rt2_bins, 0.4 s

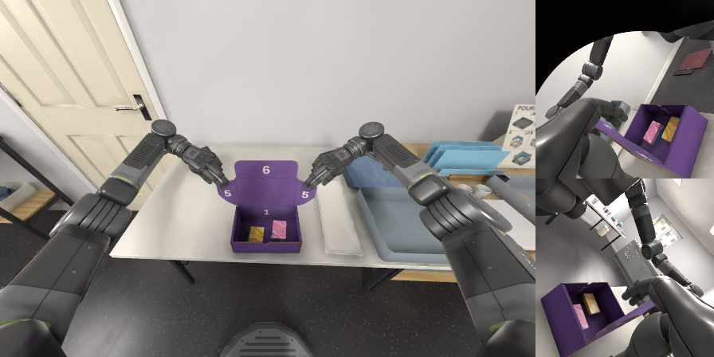R 518 -168 984, -3 47 -88, -56 73 40, 84, tips 15 -3 124, 23 96 126, 7 96 126, -10 40 66, -21 39 60. L 522 174 986, -4 -45 -89, 57 72 -39, 83, tips 15 2 124, 24 -96 126, 6 -95 126, -10 -40 66, -22 -39 60. Base. Head 0 41. Camera 93 -1 1408, 73 0 -68, 0 -100 0

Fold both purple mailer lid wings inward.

0 127 148 122 128 128 128 33 128 128 128 128 128 128 128 128 128 128 128 128 128 128 128 128 106 121 128 128 128 35 128 128 128 128 128 128 128 128 128 128 128 128 128 128 128 128 128 128 128 128
